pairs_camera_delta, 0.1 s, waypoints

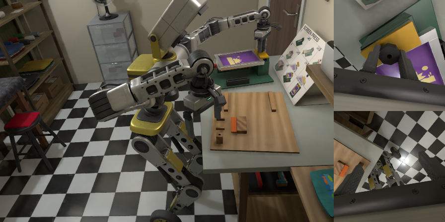R 118 42 826, 14 80 58, -75 47 -47, 110. L 558 -367 1566, 13 80 58, -66 51 -56, 36. Base. Camera 836, -13 -81 -58

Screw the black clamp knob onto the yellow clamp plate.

R: position x=+0 y=+0 z=+0 rotation rx=-0.3 ry=-0.3 rz=+0.0 | L: position x=+1 y=+4 z=+3 rotation rx=+0.7 ry=+4.7 rz=+3.3 grip=-36
